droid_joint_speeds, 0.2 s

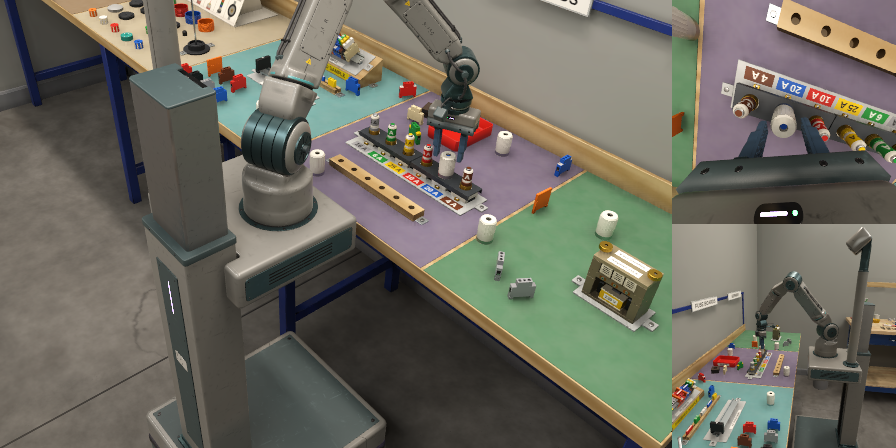R joints -24 35 -41 115 34 42 118, 508 -70 95, 0 -1 -100, -40 91 -1, 47. Torso joints 531. Base. Camera -608 -948 968, 52 59 -62, 77 -64 3

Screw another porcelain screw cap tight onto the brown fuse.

[0.48, -0.34, 0.34, 0.05, -0.54, -0.03, -1.69, 0.57, 0.000, 0.000, 0.000, 0.00]
